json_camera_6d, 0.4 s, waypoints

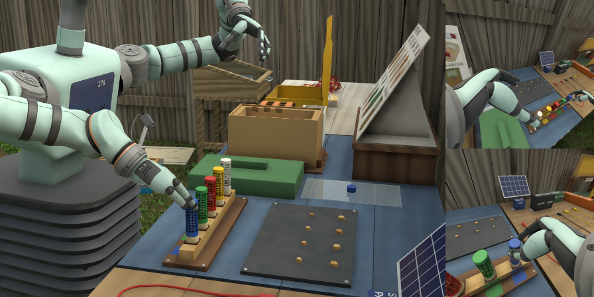R -60 98 1037, 59 61 53, 48 26 -84, 11, tips 12 23 105, 12 55 106, 5 37 61. L 44 -226 1331, -37 80 -48, -92 -23 32, 81, tips 13 10 103, 18 -89 104, 3 -89 105. Base. Camera 1351, 0 -96 -29
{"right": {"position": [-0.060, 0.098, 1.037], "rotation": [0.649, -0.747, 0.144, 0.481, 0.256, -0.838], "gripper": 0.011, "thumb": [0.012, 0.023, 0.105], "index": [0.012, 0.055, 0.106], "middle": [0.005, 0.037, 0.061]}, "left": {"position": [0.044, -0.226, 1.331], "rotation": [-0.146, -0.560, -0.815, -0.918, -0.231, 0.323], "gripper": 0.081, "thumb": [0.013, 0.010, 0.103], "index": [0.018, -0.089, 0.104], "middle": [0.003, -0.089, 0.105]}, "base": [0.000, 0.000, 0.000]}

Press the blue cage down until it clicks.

{"right": {"position": [-0.060, 0.096, 1.036], "rotation": [0.649, -0.747, 0.144, 0.481, 0.256, -0.839], "gripper": 0.015, "thumb": [0.012, 0.020, 0.105], "index": [0.012, 0.058, 0.106], "middle": [0.005, 0.037, 0.060]}, "left": {"position": [0.044, -0.226, 1.331], "rotation": [-0.146, -0.560, -0.815, -0.918, -0.230, 0.323], "gripper": 0.081, "thumb": [0.013, 0.010, 0.103], "index": [0.018, -0.089, 0.104], "middle": [0.003, -0.089, 0.105]}, "base": [0.000, 0.000, 0.000]}
